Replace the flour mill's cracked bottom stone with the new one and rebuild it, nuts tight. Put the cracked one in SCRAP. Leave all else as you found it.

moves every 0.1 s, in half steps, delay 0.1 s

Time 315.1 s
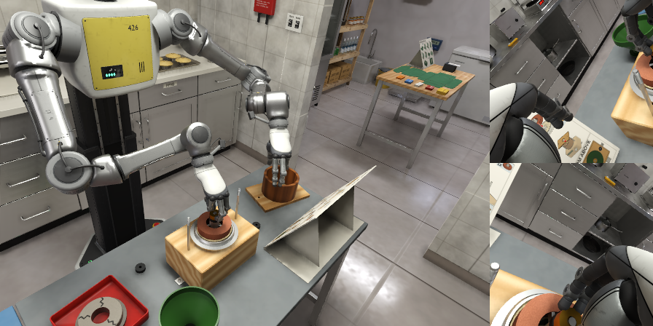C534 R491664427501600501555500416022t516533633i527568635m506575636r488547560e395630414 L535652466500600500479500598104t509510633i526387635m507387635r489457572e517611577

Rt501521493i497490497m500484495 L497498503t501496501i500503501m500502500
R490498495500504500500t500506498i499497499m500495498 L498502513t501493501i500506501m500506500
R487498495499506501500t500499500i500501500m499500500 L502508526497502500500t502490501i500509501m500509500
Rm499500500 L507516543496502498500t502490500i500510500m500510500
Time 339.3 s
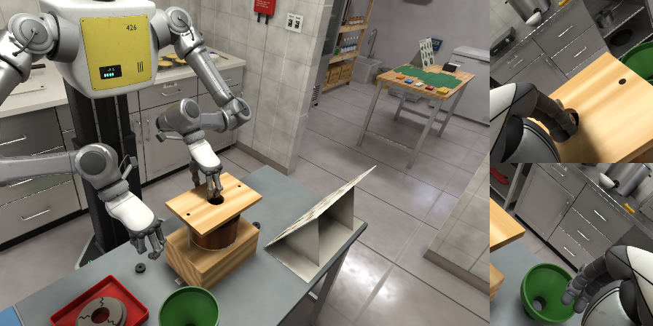C534 R452652378500600500584500445037t514524634i526577635m507578635r489544571e342610388 L480651434501600501426500568048t513481634i526417635m507417635r489453560e499629527

L500508503t505453483
L500510503t505453482
L500510503t505453482
L500508503t505453482
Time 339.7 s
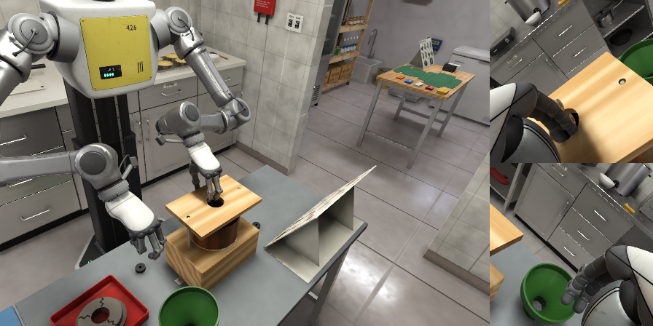C534 R452652378500600500584500445037t514524634i526577635m507578635r489544571e342610388 L480654434502600501426501568048t513481634i526417635m507417635r489453560e498630528

L500508503t505453482
L498508504t505453482
L498508504t505453482
L500508503t505453482
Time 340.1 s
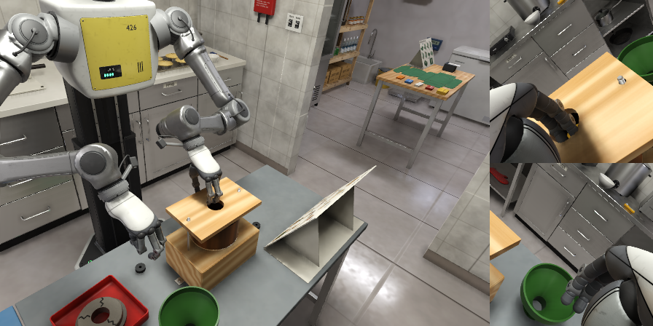C534 R452652378500600500584500445037t514524634i526577635m507578635r489544571e342610388 L480657434502600501426501568048t513481634i526417635m507417635r489453560e497631528

L500506503t505453483
L500502503t505453483
Lt505453482
Lt505453482
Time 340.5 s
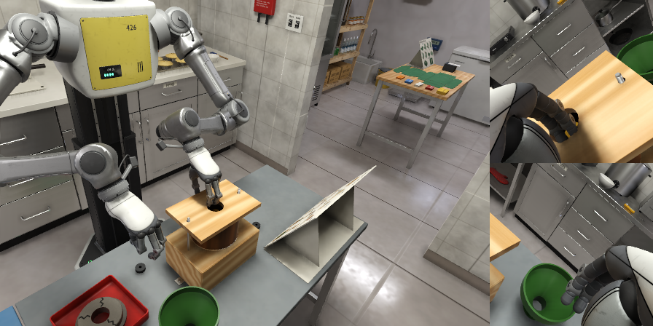C534 R452652378500600500584500445037t514524634i526577635m507578635r489544571e342610388 L480658434502600500426501568048t513481634i526418635m507417635r489453560e497632529

Lt505453482
R497506508500496500500t500501500i499500500m500499500 L500500503500500500500t503470492i498516497m499516495
R489524521500484500500 Lt500495500i500503500m500503500
R479546536500466500500 Lt500501500i500499500m500499500
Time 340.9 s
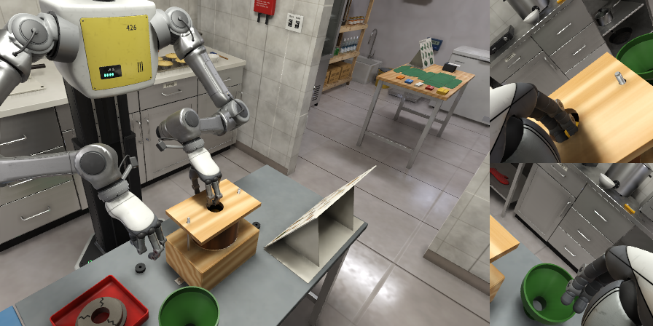C534 R452652378500600500584500446037t514524634i526577635m507578635r489544571e342610388 L480658434501600501426501568048t513482634i526418635m507417635r489453560e497632529

R469566554500446500500e459490503
R463574565500428500500 Li500499500m500499500
R462572568500420500500 Lt500500499i500499500m500499500
R464566564501418499500 L501498504t500503500i500496500m500496500
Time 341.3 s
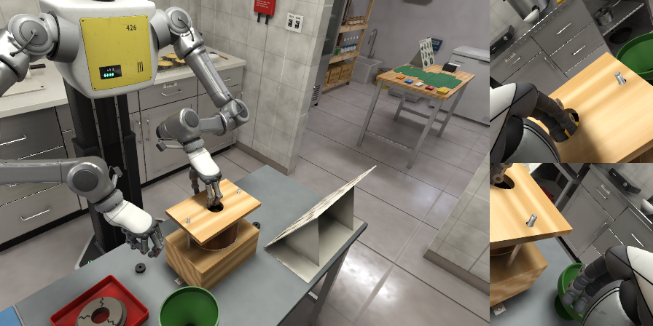C534 R446665388499600500598500480036t514525634i525577635m507577635r489543571e334608389 L480658434502600501426501568052t513484634i526415636m508415635r489453560e497632529

R467566561501416499500 L501498504t499508500i500492500m500492500r500502504
R467568556501416499500 L500490503t499508500i499490500m499490500r500501505
R471572551503416500500 L500468503t499505500i499494500m499494500r500501506e510486488
R475582543501418501500 L500448503t500501500i499499500m500499500r500501506e515480481
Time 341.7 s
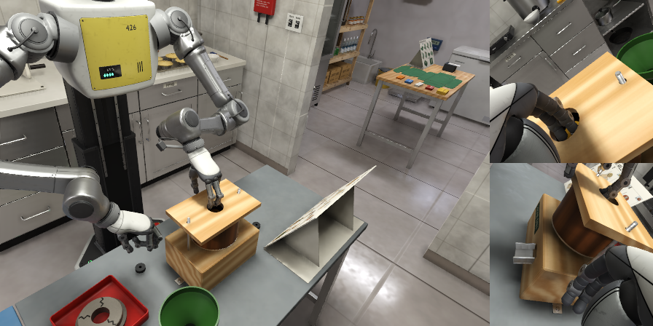C534 R439680401500600499592500539036t514525634i525577635m507577635r489543571e335599384 L480658434502600501426501568067t512490634i526407636m507407635r489455563e497632529

R480594538501422501500e581524498 L500436503i500502500m500502500r500501505e513478476
R486594529501432501500 L505436506r500502504
R494574520501452501500 L515440513500504500500r500501502
R498550510500472500500 L536452527500506500500
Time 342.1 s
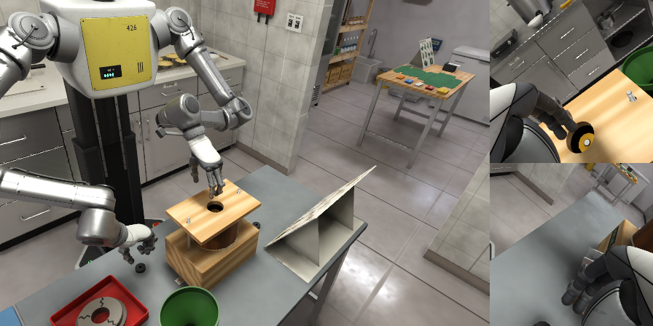C534 R435699408501600500558500582036t514525634i525577635m507577635r489543571e349601383 L481646435502600500426501568069t512491634i526407636m507407635r489456570e500628525

R500522506 L566470547500510500500
L589494562500514500500e555478597
R500498503 L600520568500518500500e551476619
L600540568499520501500
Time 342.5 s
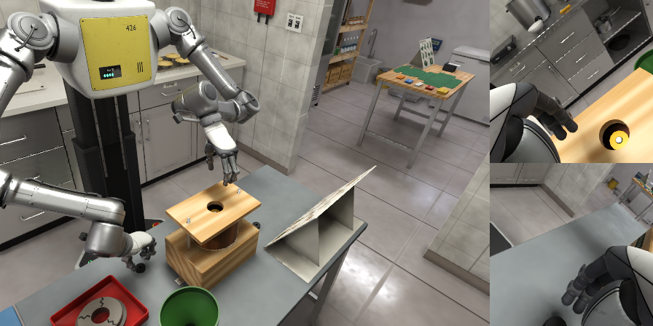C534 R435706409501600500547499588036t514525634i525577635m507577635r489543571e354606385 L493640443502600500432501573068t512491634i526407636m507407635r489457571e508624537

L596558564499520501500
L587574558499522501500
L576590552500524500500
L564602544500522500500
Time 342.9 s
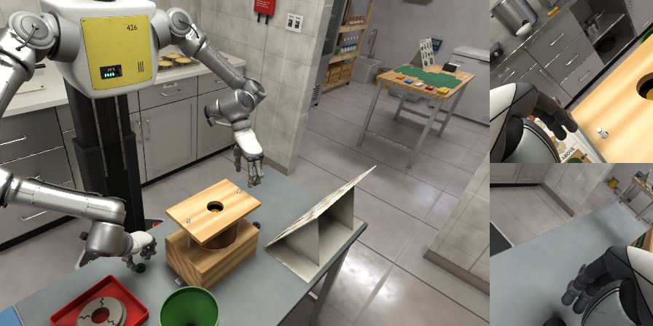C534 R435706409501600500547500588036t514525634i525577635m507577635r489543571e354606385 L513651455501600500444500583068t512491634i526407636m507407635r489457571e514620562

R499498501 L553614536499522501500
L540620528499522501500e486510535
L529624522497520500500e484516515
L519626515497518500500
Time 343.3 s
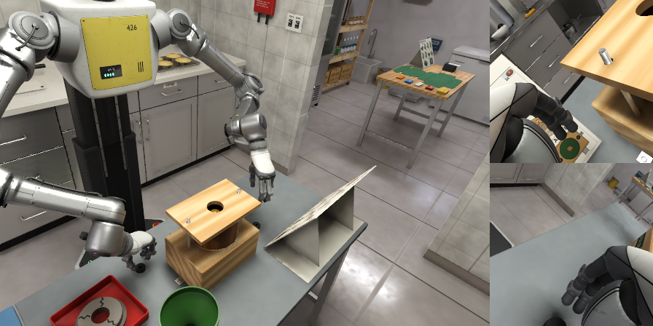C534 R435706409501600500547500588036t514525634i525577635m507577635r489543571e354606385 L525674463500600501458500591068t512491634i526407636m507407635r489457571e512620575

L511622509497516500500
L504608507500512500500
L498584504500508500500
L497554500
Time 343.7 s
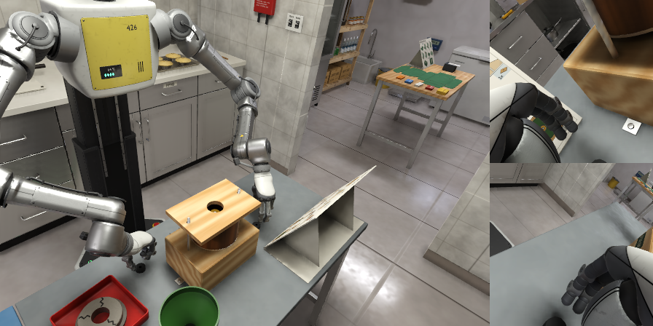C534 R435706409500600500547500588036t514525634i525577635m507577635r489543571e354606385 L529699465500600500469500595068t512491634i526407636m507407635r489457571e508625573

L496524501
L496504501499500499500
L499498501
hold
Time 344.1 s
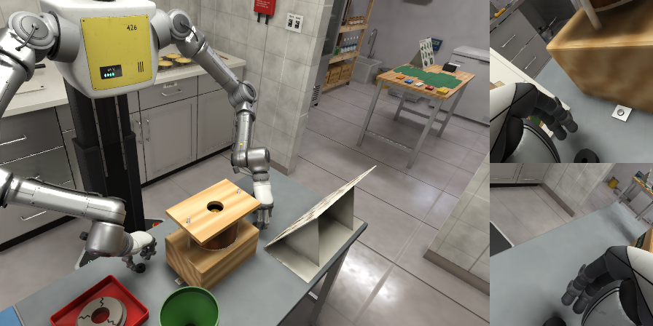C534 R435706409501600500547500588036t514525634i525577635m507577635r489543571e354606385 L529706465500600500471500596068t512491634i526407636m507407635r489457571e506628572

hold
hold
R500500500
hold
R501498501
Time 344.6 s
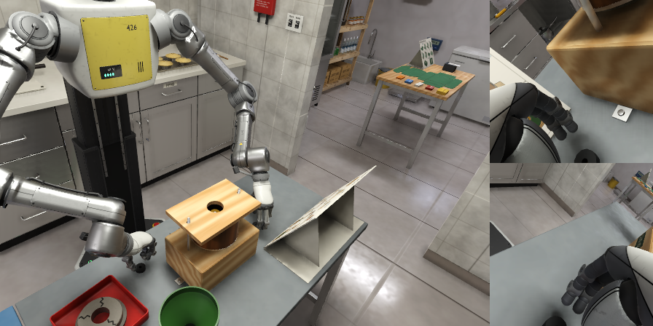C534 R435706409500600500547500588036t514525634i525577635m507577635r489543571e354606385 L529706465500600500471500596068t512491634i526407636m507407635r489457571e506628572

hold
hold
R494510500 L499510499t500499500m500501500
R493522498 L497522497t501495500i500504500m500505500
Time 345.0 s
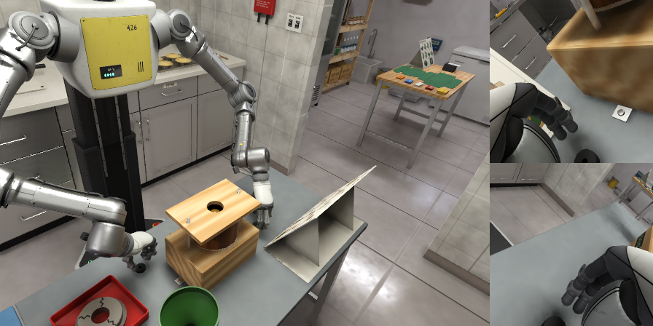C534 R435706409501600500547500588036t514525634i525577635m507577635r489543571e354606385 L529707465500600500471500596068t512491634i526407636m507407635r489457571e506628572

R494524500 L499530499t501492500i500507500m500508500
R499520501 L500530500t502490501i500510500m500510500
R500516503 L499518501t502489501i500511500m500510500
R499512501 Lt501491500i500505500m500505500
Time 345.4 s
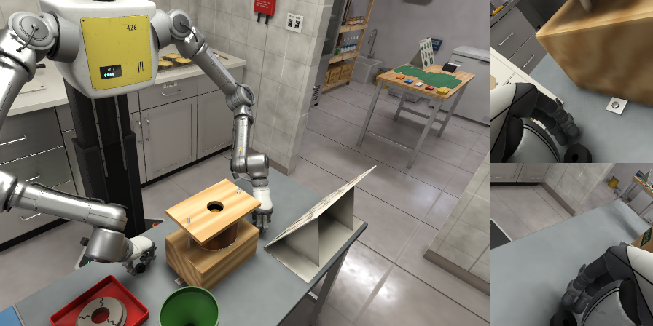C534 R435711408500600500547500588036t514525634i525577635m507577635r489543571e355609387 L529713465500600500471500596050t513482634i526416636m507416636r489457571e504631569

R499506501 Lt500497500i500505500m500505500
Li500501500m500501500
Lt500492498i499506499m500505499r500500499
Lt500499500i500502500m500501500r500500501
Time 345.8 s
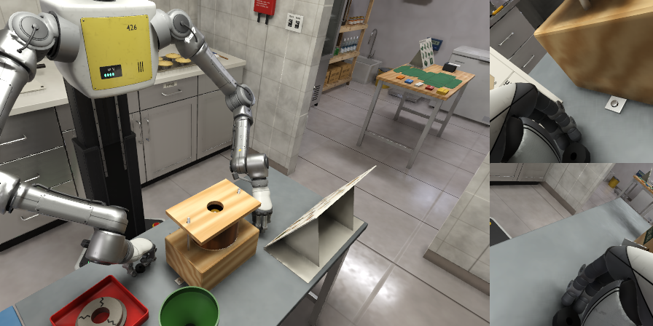C534 R435713408500600500547500588036t514525634i525577635m507577635r489543571e355610387 L529713465500600500471500596039t514477634i526422636m507422636r489457571e503631569

Lt500493499i500504499m500504499r500500499
Lt499503500i500499500m500499500r500500501
Lt500502500i500499500
hold
L500498503
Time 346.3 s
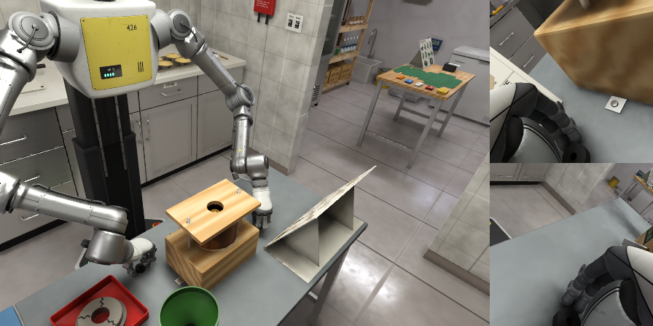C534 R435713408500600500547500588036t514525634i525577635m507577635r489543571e355610387 L529713465500600500471500596035t515474634i525424635m507423635r489457571e503631569

hold
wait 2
Rt501504500i500497500m500497500 Lt500497500i500503500m500503500
Rt501505500i500495500m500495500 L499498501500502500500t501496500i500504500m500504500
Rt501505500m500495500 Li500504500m500504500
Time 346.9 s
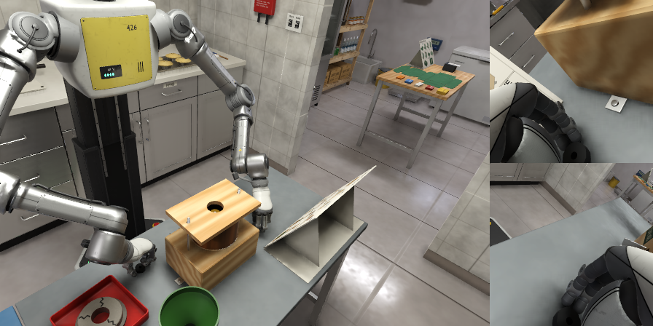C534 R435713408500600500547500588034t514526634i525576635m507576635r489543571e355610387 L529713465500600500471500596034t515474634i525424635m507424635r489457572e503631569

Rt501505500i500495500m500495500 L499498501500500500500t501497500i500504500m500504500
Rt500500499i500495500m500500499 Lt500500501i500505500m500504500
Rt500504499i500499500m500498499 Lt500502500i500499500m500501500
Rt501513497i500496499m500494498r500500498 Lt501492498i500502499m500502499r500500499
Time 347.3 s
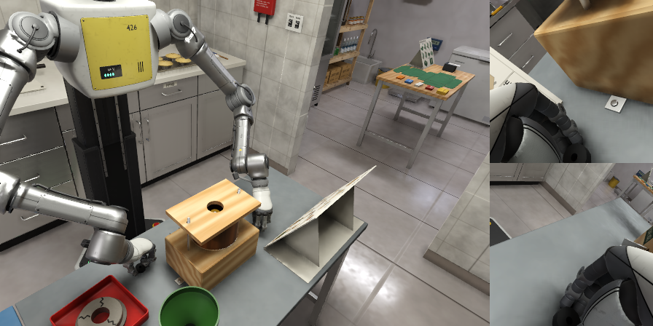C534 R435713408501600500547500588027t515529635i525571636m507572636r489543571e355610387 L529713465500600500471500596027t515472634i526429636m507428635r489457572e503631569

Rt502521494i499493497m500491497r500500497 Lt502483495i499505498m500505498r500500497
Rt502522493i499490497m499489496r500500497 Lt502478493i499510497m500509496
R499492501t502521493r500500497 L499494501t501481494r500500497
R499470501t502520494m499488496r500500497 L499472501t501482495i498511497m499510496r500500497
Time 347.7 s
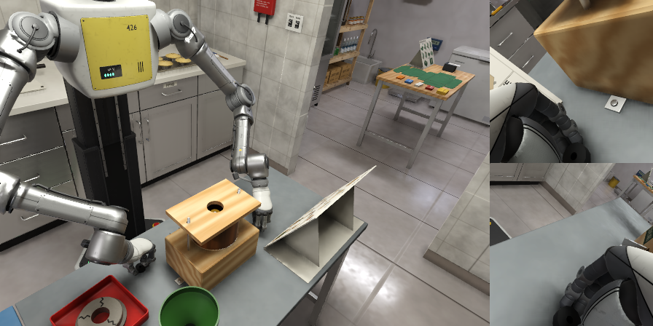C534 R435713408500600500547500588024t515531634i526571635m507572635r489544568e355610387 L529713465500600500471500596024t515469633i526429635m507429635r489456569e503631569

R500446500500498500500t502520494i498490497m500488496r500500497e494466481 L499446501t501482495r500500497
R503424494500488500500t502520494r500501497e504452475 L497424500500494500500t501482495r500500497
R509410486500478500500t502520494r500501497 L496412498500486500500t501481494m500508497r500499497
R521402475500466500500t502520494r500501497 L493404496500478500500t501481494r500499497
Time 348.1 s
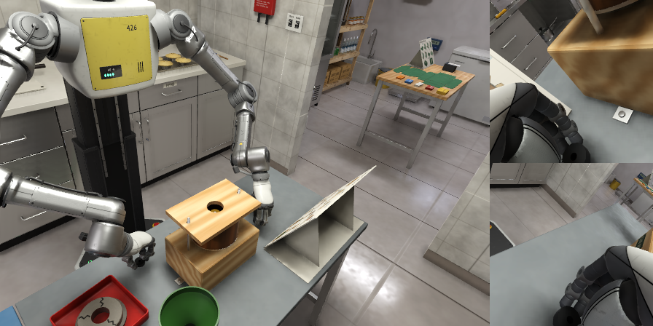C534 R435703408501600500544500590024t515531634i525571635m506572635r489544564e354604384 L529704465500600500470500595024t515469633i525429635m506430634r489456565e506628572

R528400466501454501500t502520494 L490398493500472500500t501481494r500499497e510490502
R538398464501446501500t501520494r500501498 L486398488500468500500t501481494e507494490
R545400466501442501500t501520494 L481398482501466501500t501481494r500499498e505500476
R550400469501440501500t501521494r500502499 L474398478501462501500t501481494e503506459
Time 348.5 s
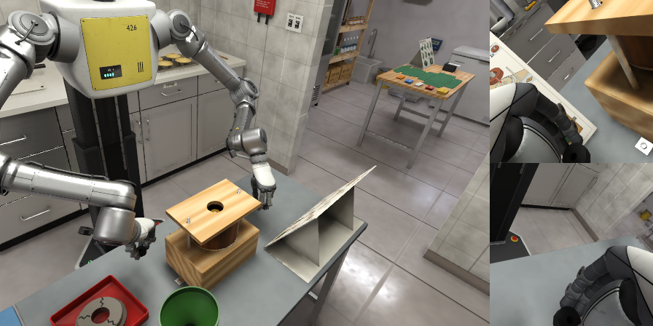C534 R440683401501600500515500599024t515531634i525571635m506572635r489545561e362593380 L527683463500600499452501588024t515469633i525429635m506429634r489455562e507626574

R556402475500438503500t501521494 L470400474500462500500t501481494r500498499e502508443
R561404486500436503500t501521494 L466404469500462500500t501481494e501508428
R565406496499438501500t501521494 L460406466501462501500t501481494
R569408512499440501500t501521494 L455410460503464500500t501481494
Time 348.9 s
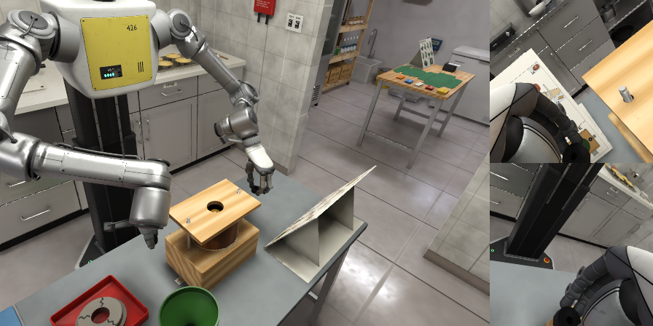C534 R452663396501600501471500596024t515531634i525571635m506572635r489547560e381584380 L521662458500600499430501572024t515469633i525429635m506429634r489453560e507627565

R570414525499444501500t501521493 L450416456501468499500t500481494
R568428540499452501500t501521493e605466541 L449432455501474499500t500481494
R564448550500462500500t501521493e596472544 L452450457503480500500t500481494
R547480547500472500500t501521493 L461482468501486501500t500481494
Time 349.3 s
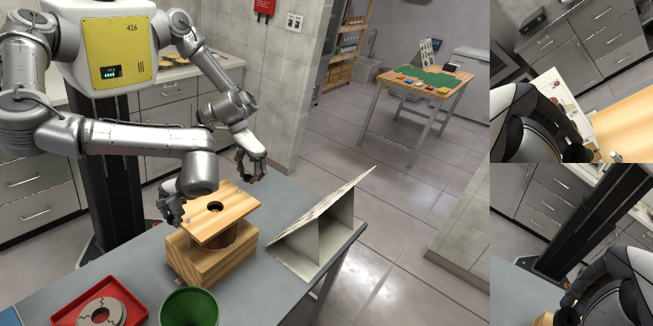C534 R466646400501600501437500577024t515531634i525571635m506572635r489547560e401576386 L512646449500600499415501553024t515469633i525429635m506429634r489453560e505629545

R527510535499482501500t501520493 L475512479500492500500t500481494
R512524519t501520494 L486526491t500481494
R503524509500496500500t501520494 L494524497t500481494
R497514503t501521494 L496516501t500481494
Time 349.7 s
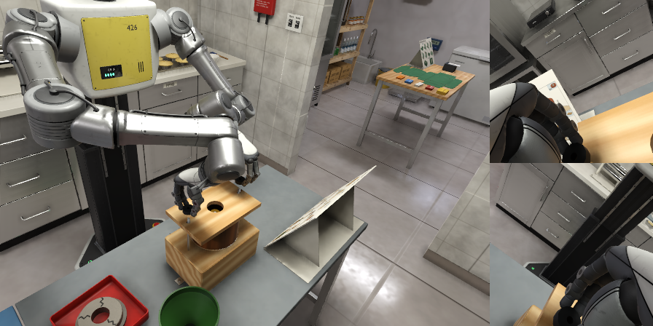C534 R473646407500600500426499567024t515531634i525571635m506572635r489547560e411576392 L507646444500600499412501547024t515469633i525429635m506429634r489453560e502630537

R496504501t501521494 Lt500481494
Rt501521494 L497500503500500500500t500481494
Rt501521493 L499498501t500481494
Rt501521493 Lt500481494
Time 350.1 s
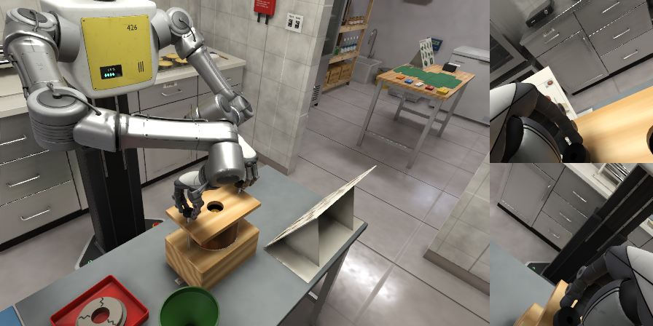C534 R473648407500600501425499567024t515531634i525571635m506572635r489547560e411577392 L507648444500600499412500547024t515469633i525429635m506429634r489453560e501631538

Rt501521493m500488495 Lt499481494
R499500501t501520493 L499500501t499481494
R497504500t500520494 L497504500t499481494
R497508500t500521494 L499508499t499481494e504496499
R497510500t500521494 L499510499t499481494
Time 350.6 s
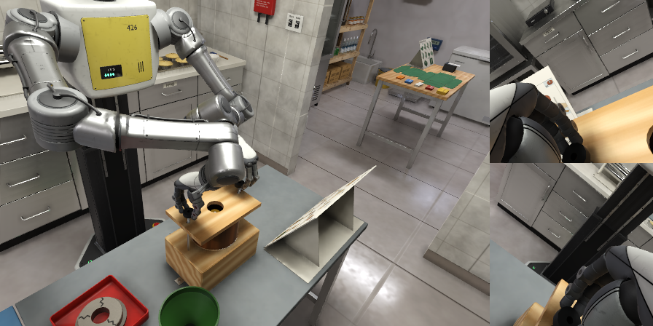C534 R473649407500600501426499567024t515531634i525571635m507571635r489547560e411578392 L507649444500600499412500547024t515469633i525429635m506429634r489453560e501631538

R499512501t500521494 L500510500t499481494
R499510501t500521494 L500510500t499481494
R499510501t500521494 L499510501t499481494
R499510501t500521494 L499510501t499481494
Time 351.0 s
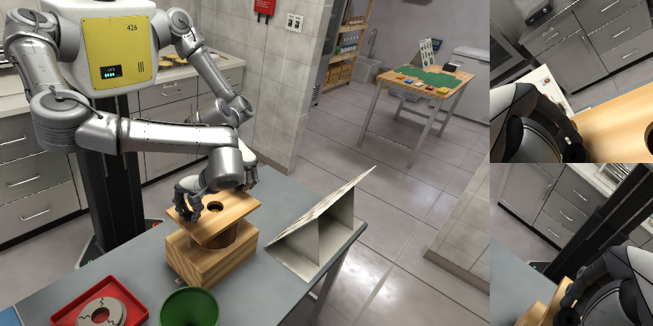C534 R473651406500600501426499567024t515531634i525571635m507571635r489547560e412579393 L507651444500600499412500547024t515469633i525429635m506429634r489453560e501631538

R499510501t500521494 L499510501t499481494
R499508501t500521494 L499506501t499481494
Rt500521494 L497502500t499481494
Rt500520494 Lt498481494
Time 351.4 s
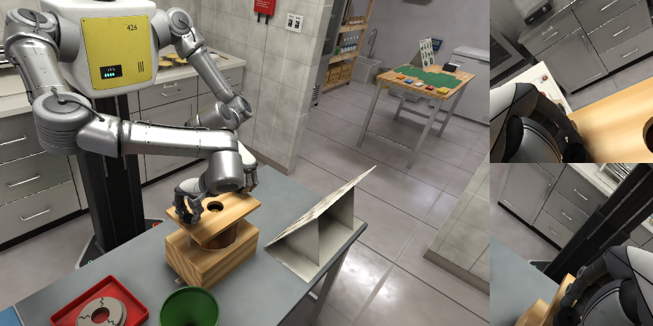C534 R473654407500600501425499567024t515531634i525571635m507572635r489547560e412581394 L507654444500600499412500547024t515469633i525429635m506429635r489453560e501632539

Rt500521494 Lt498481494
Rt500521494 Lt498481494
R497498500499502499500t500520494 Lt498481494
Rt500520494 Lt498481494
R499498501500504500500t500520494 L499498501501504501500t498481494
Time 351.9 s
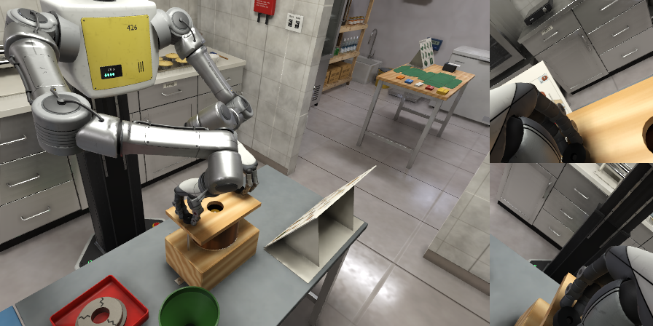C534 R473654407500600500426500567024t515531634i525571635m507572635r489547560e412581393 L507654444500600499412500547024t515469633i525429635m506429635r489453560e501632539

R500498500500506500500t500521494 L499498501501508501500t498481494
R499498501500522500500t500520494 L499498501500522500500t498481494
R499498501499546499500t500520493 L499498501499546499500t498481494
R499498501499576499500t500520493e454504472 L499498501500574500500t498481494e552460558
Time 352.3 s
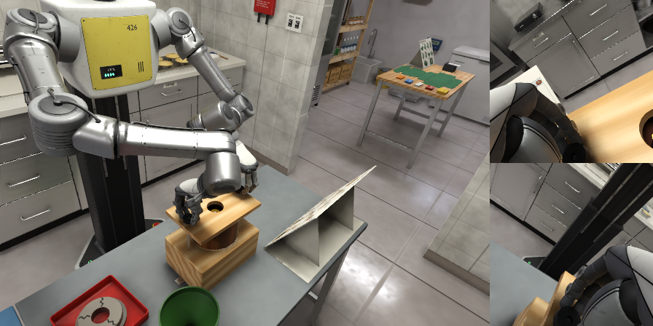C534 R473654407500600500434500575024t515531634i525571635m507572635r489547560e411581393 L507654444500600500418500557024t515469633i525429635m506429635r489453560e502631541

R497500500501602499500t500520494 L499498501500602500500t498481494i499510497
R497498500501618499500t500520494e402504452 L499500501500618500500t498481494
R496498501501622499500t500520494 L497498503499622501500t497481494
R496498501501620499500t500520494e391494460 L499498501500620503500t497481495
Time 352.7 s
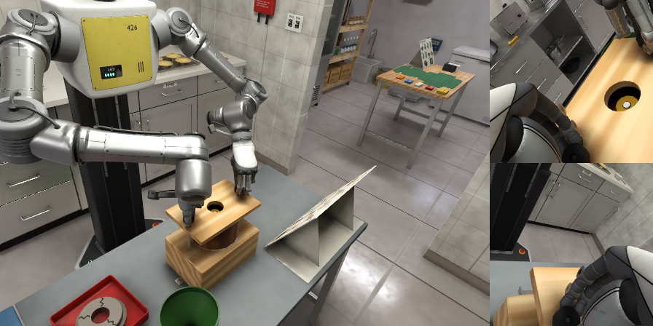C534 R473654407499600499502501600024t515531634i526571635m507572635r489547560e396582384 L507654444501600501479499598024t515469633i525430635m506429634r489453560e514619553

R497498500502616496500t500521494 L499498501498614504500t497481495
R497500500502608496500t500521494 L500498503498606504500t497481495e537420460
R496500501502598496500t500521494 L501500501500596503500t497481494
R496500501500590497500t500521494e441532498 L500498500500590503500t497482494
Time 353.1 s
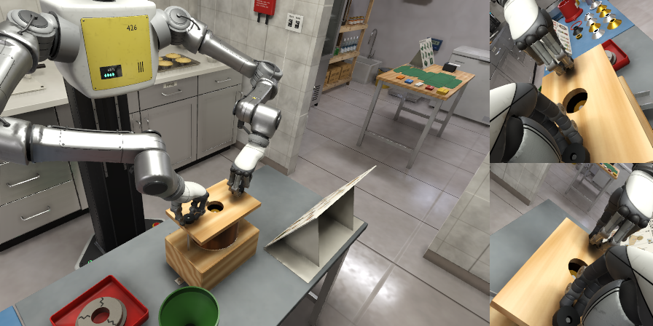C534 R473654407499600499574501567024t515531634i526571635m507571635r489547560e375579377 L508654444501600500555500583024t515469634i526429635m506429634r489453560e526599552

R497500503500590497500t500520494 L499498501501592501500t497481494
R498500504500598497500t500520494 L497498500501600501500t497482494
R498500504500608497500t500521494 L497498500500606500500t497482494
R498498504497616497500t500521493i499491498 L497498500501614499500t497481494
